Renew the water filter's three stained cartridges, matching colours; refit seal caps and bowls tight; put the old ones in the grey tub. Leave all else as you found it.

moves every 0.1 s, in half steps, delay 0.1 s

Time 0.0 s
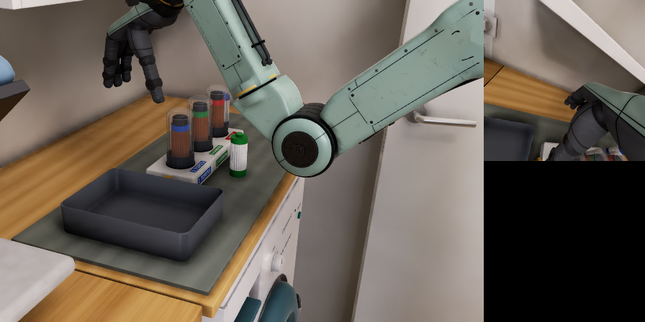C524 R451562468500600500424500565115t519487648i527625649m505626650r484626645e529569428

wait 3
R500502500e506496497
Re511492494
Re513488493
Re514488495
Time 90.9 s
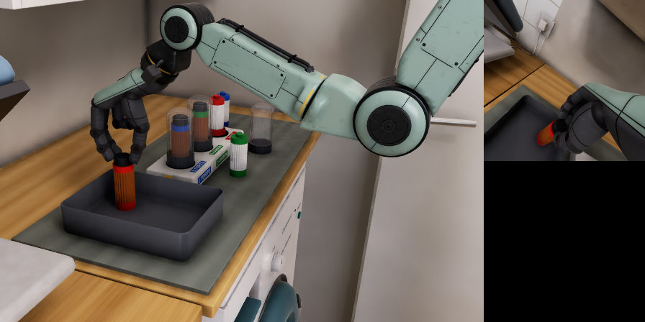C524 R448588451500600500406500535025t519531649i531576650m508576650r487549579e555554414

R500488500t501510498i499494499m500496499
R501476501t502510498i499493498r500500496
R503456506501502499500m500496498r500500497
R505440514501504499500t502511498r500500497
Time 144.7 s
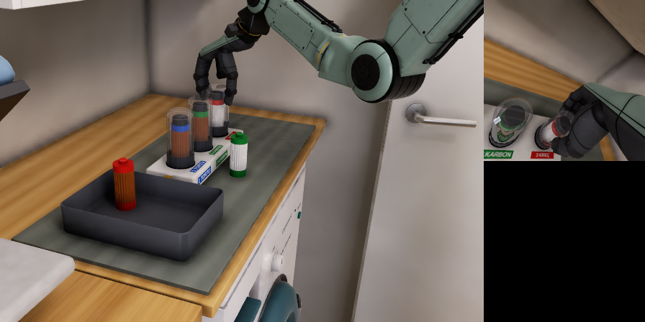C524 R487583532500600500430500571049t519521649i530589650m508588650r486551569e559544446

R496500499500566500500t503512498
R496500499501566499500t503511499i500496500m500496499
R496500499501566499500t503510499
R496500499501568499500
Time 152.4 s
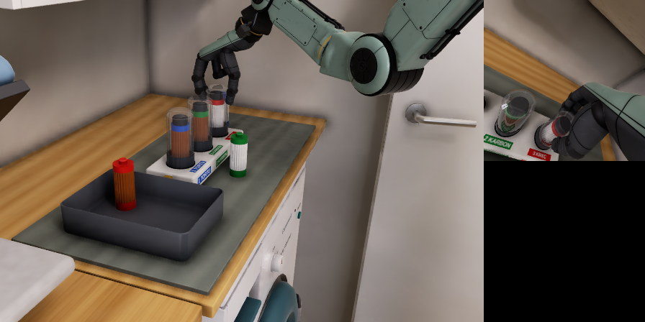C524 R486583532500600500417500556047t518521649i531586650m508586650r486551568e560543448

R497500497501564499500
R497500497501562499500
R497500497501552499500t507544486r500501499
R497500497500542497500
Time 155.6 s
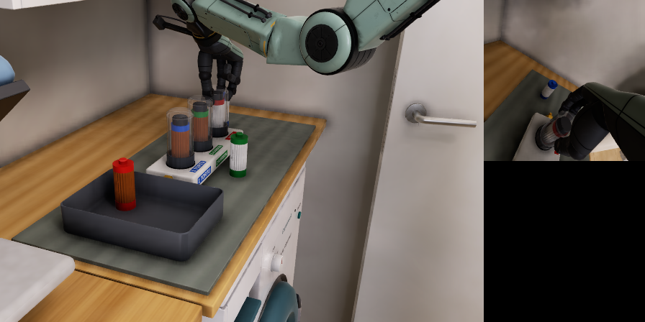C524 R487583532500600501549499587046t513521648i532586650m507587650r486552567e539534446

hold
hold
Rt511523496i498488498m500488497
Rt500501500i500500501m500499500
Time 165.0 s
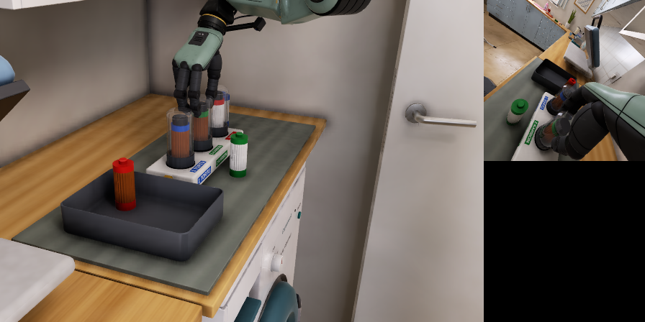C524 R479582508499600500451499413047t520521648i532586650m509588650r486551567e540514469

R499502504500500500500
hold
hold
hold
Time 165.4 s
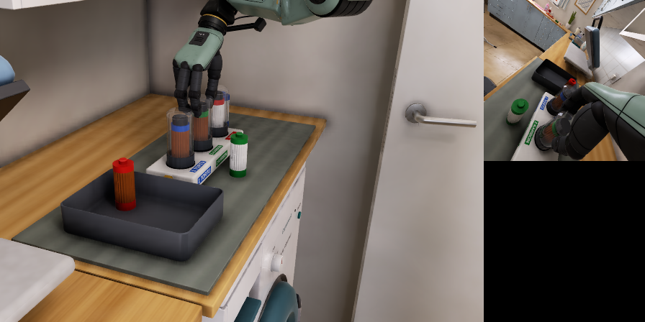C524 R479582507499600500452499412046t519521648i532586650m509588650r486551567e540515469

hold
R497500506500502497500t499522496i499489498m499488497
R497500508500504497500t501500500i500499500m500499500
R497500508501508499500t500499500i500501500m501500500
R497500508500512500500m500500499
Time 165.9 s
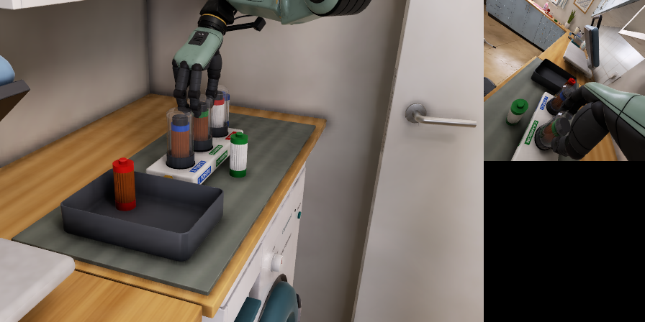C524 R479582508499600500450499413050t520520649i533588650m509590650r486551567e540514469

R499500504500522500500t498499500i499499500
R500500503500534497500t499499500i499499500m499500500
R501500501499546499500t500495499i499502499m500504500r500500501
R501500501500556500500t500494500i498506499m500508500r500498506
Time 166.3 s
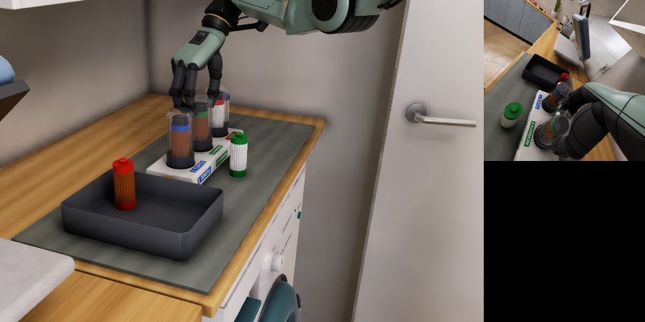C524 R478582509500600500434500425053t519519648i532591650m508591650r486551567e544521466

R503502500500560500500t501496500i498507499r500499506
R501502499500566500500t501499501m500502500r500499507
R500502497500574500500i500501500r500499506
R500502497500578500500t500501500i500499501r500499505
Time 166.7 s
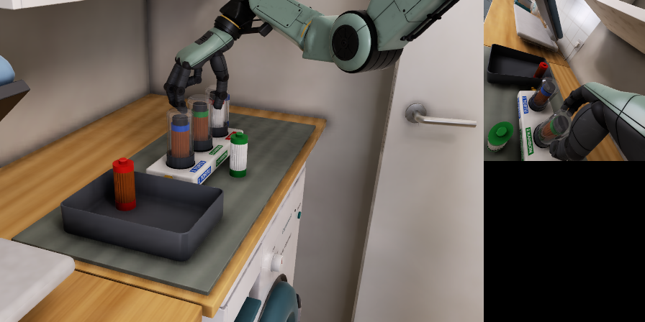C524 R478582509500600500407500464065t519514649i530598649m509598650r486549575e552535456

R500500497500578500500r500499503
R500500497500576500500
R500502500500574500500r500500501
R500502500500572500500
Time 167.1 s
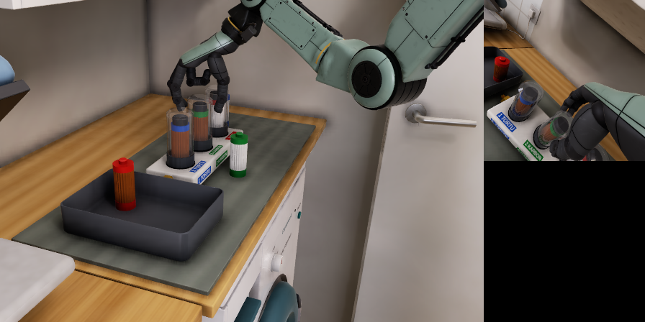C524 R479582509500600500402500521063t520515649i530597650m509597650r487548579e559546443

R499502499500570500500
R500502497501568499500
R499502499501568499500
R499502499501568499500
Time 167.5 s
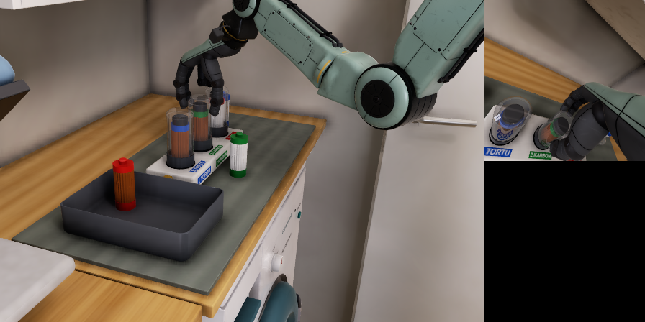C524 R479582509499600500431500572063t520515648i530597650m509597650r486549580e560551431

R499500499501568499500
R499502499501570499500
R500502500500570497500
R499502501500570497500
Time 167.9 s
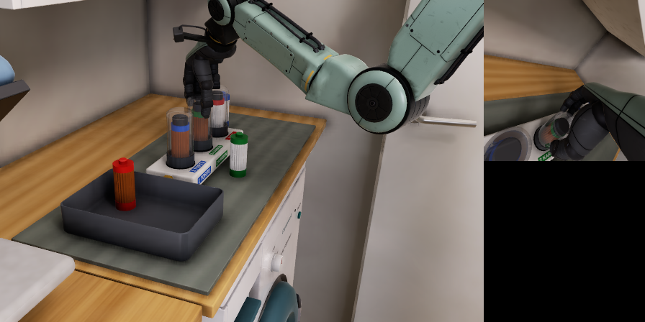C524 R479582508499600500470500596063t520515648i530597650m509597650r486549580e557551429

R497502500500572497500
R499500499500576497500
R499500499500580497500
R499500499500576497500
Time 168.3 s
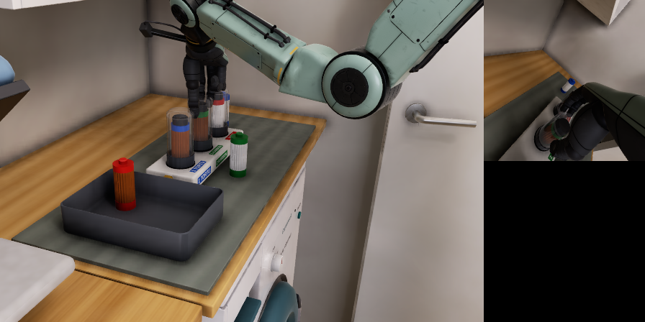C524 R479582509499600500526500597063t520515648i530597650m509597650r486549580e546546430

R500498500500558497500
R500498500499538499500
hold
hold
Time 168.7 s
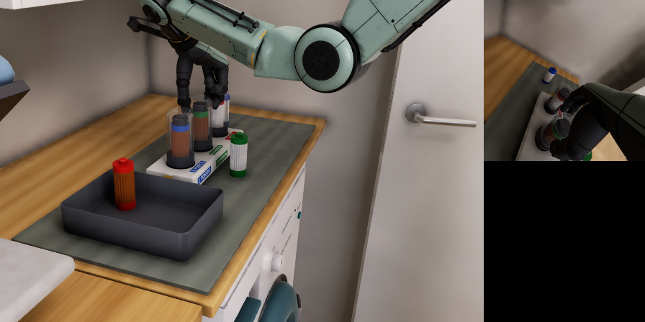C524 R478582509500600500560500580063t520515648i530597650m509597650r486549580e536537435

hold
hold
R500500500t500503500i500497500m500497500
Rt500505500i500495500m500495500
Rt500505500i500495500m500495500
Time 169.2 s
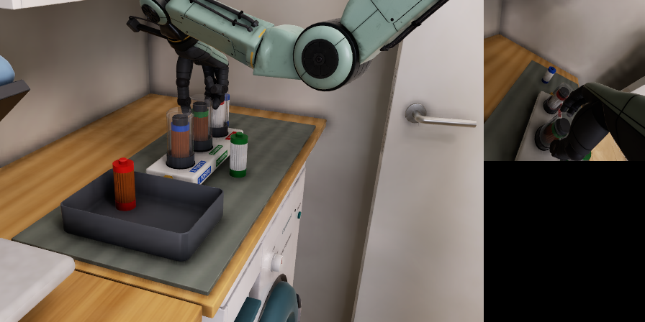C524 R478582508500600500560500580061t520516648i530596650m509596650r486549580e535537435

Rt500504500i500495500m500495500
Rt500502500i500498500m500499500
Rt501514498i500494498m499495498r500500498
Rt502528494i499488497m499488496r500500496
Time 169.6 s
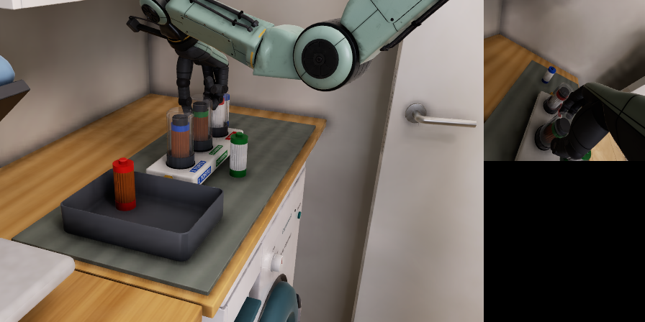C524 R478582508500600500560500580052t520519649i530590650m509591650r486549580e535537435

Rt502533492i499486497m499486496
R501498501501496499500t502529493i499488498m500488497r500500496
R501498501500482500500t502528494i499487498m500487497r500500497
R503498503500462500500t501524495i499489498m500489497r500500497
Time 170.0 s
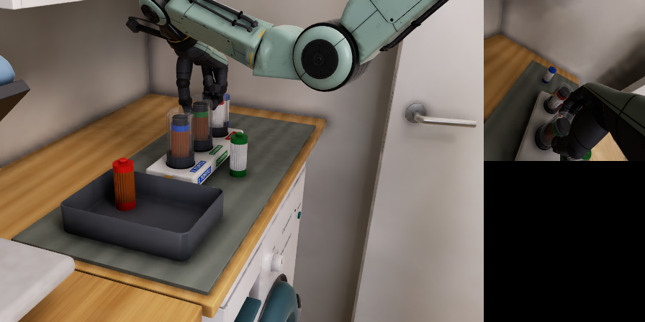C524 R478582508500600500559500581048t520522648i531588649m508589649r486549575e535537435

R503498503500440500500t501519497i499491499m500491498r500501497
R501498501501426501500t500514498i499494499m500494499r500501497
R503498503501422501500t500511499i499496500m500496500r500501497
R503500503501422501500t499508499i499498500m501498500r500501497
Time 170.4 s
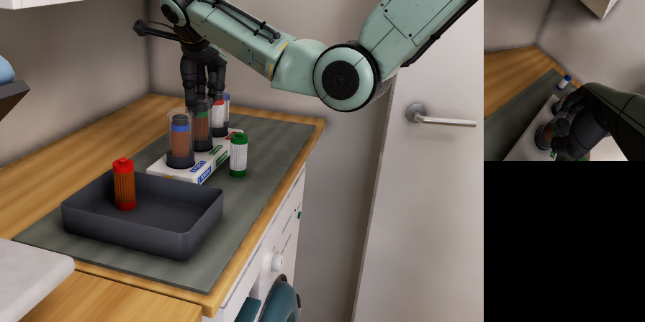C524 R478582508500600500522500598048t520521649i531588650m508589649r486550571e545545431

R503500503501424501500t499507499i500499500r500501498
R501500501500428500500t498506500m500499500
R503500503500430500500t498507499r500500501
R503500503500430503500t498509499i499497499m500498499
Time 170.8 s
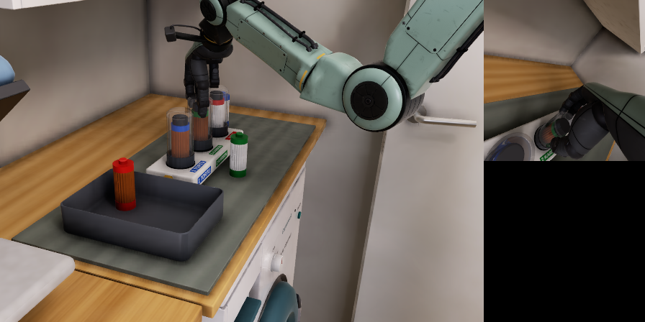C524 R478582508501600500466500594050t521520649i531589650m508589650r486551568e556550429

R503500503500432503500r500501500
R503500503499432501500t498510498m500497499r500501499
R501500504499432501500t498513498i499495499m500495499
R501500504500432503500t498515498i499493500m500494499r500500499
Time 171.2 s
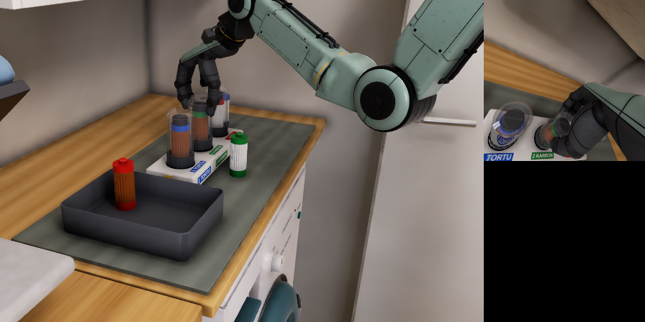C524 R478582508501600500420500559049t521521649i530589650m508590650r486551568e560550434

R501500504500430500500t498516497i499493499m500493498
R500500506500428500500t498515498m500494499
R500502506499424501500t498513498i500494499m500495499
R501500507499420501500t497512498i500495499
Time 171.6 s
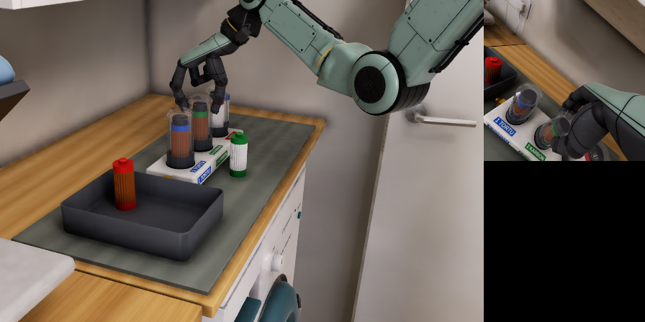C524 R478582508500600501401500510049t521521649i530589650m508589650r486551568e558545445

R500500506499420501500t497511498m500496499
R500500506500422500500t497510498i499495499
R500500506500426500500
R499500504499434499500t497510499m500495499
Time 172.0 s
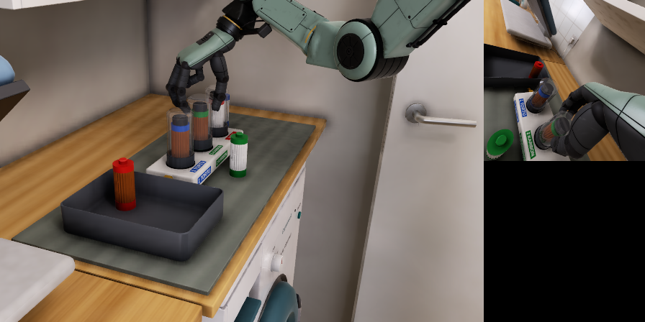C524 R479582508500600501409500459049t521522648i531589650m509590650r486551568e553536455

R499500504499442499500t497512498i499492499m500493498
R497500506500446500500t497514498
R497500506500452500500
R499500504500462500500t497513498
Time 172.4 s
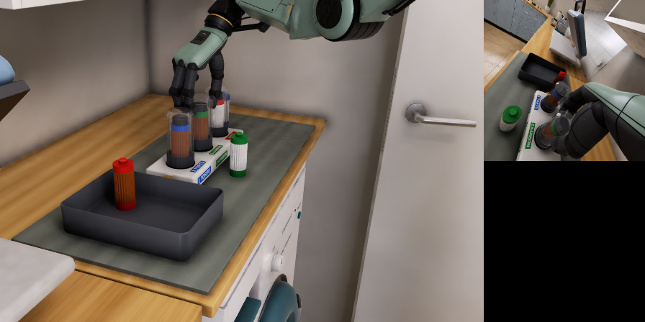C524 R479582508500600500436500423049t521522648i531590650m509590649r486551568e544522465

R499500504500478500500t497512498
hold
hold
R499500501500500500500t497511499m500493499
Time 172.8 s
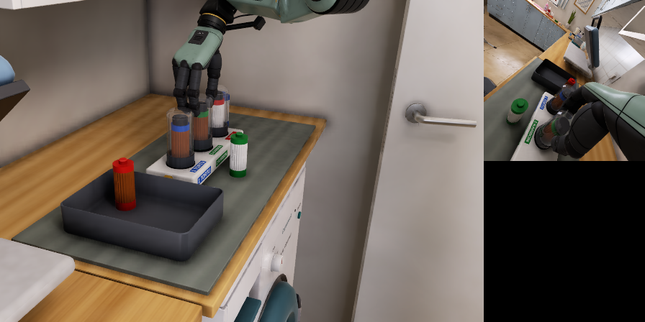C524 R479582508500600499451499413049t521523648i531590650m509591650r486551568e540513470

hold
hold
hold
R497500503500502500500t498509498i499494499m500494498
R497500503500504500500t499504500i499497500m500497500
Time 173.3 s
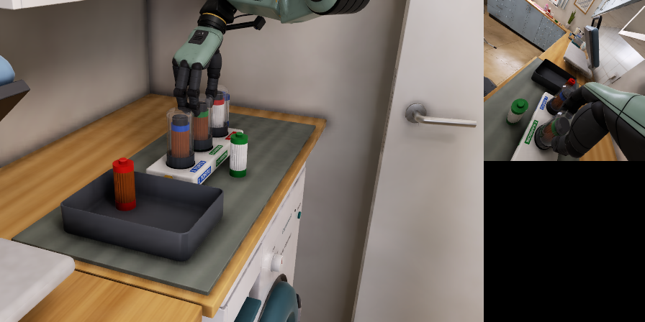C524 R479582508500600499451499413049t520522649i531590650m509591650r486551568e540514469

R499500504500506500500t500499500i500501500m500501500
R499500504500510500500
R497502503500522500500t500499500
R499502501500534500500t500499500i499500500m500501500
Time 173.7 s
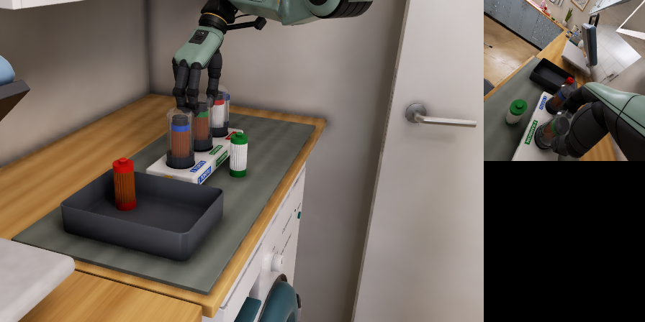C524 R479582508500600499447499415052t520521649i532592650m509593650r486551568e541515469

R500500500500544500500t500498500i500502500m500502500
R500500500500552500500t500494500i500505500m500505500r500499502
R501500499500558500500t500495500i499505500m499504500r500499506
R501502499500566500500i499503500m499502500r500497508
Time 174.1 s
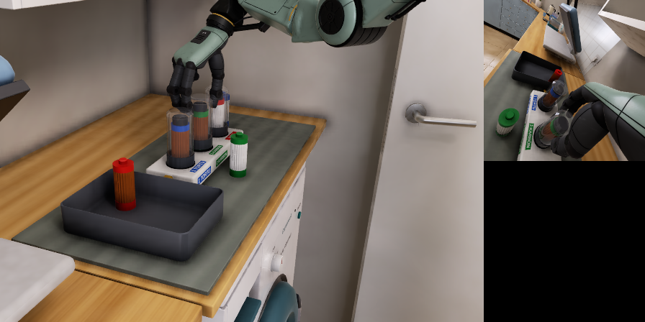C524 R478582509500600500423500436057t520518649i532594650m509595650r486551568e548527462

R500502500501574501500r500498508
R499502499501578501500i500499500r500499505
R500500497500578500500r500500503
R500500497500576500500r500500502
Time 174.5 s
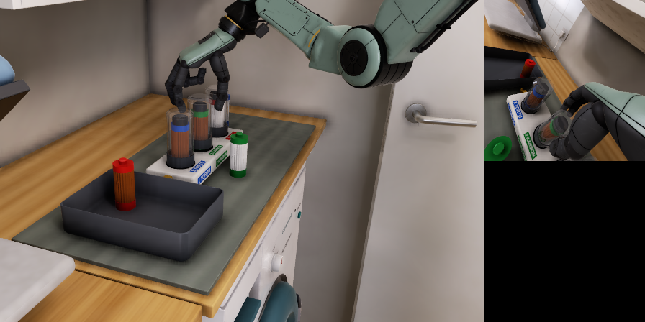C524 R478582509500600500401500486063t520515649i531597650m508597650r487548578e556541449

R499502499503572500500
R499502499501570499500
R500502500501570499500
R500502500501568499500
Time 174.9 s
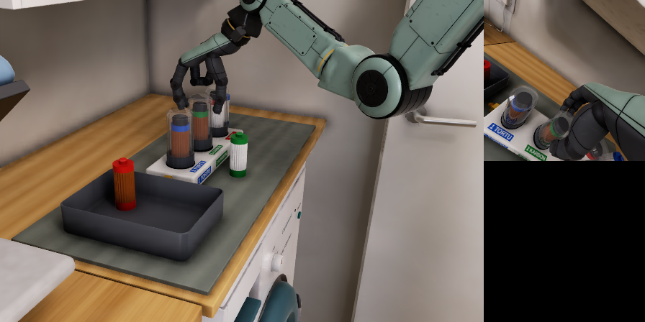C524 R478582509500600499409500541062t520515649i531596650m508597650r486548580e560549437

R499500499501568499500
R499500499501568499500
R499502499501568499500
R499502499501570499500
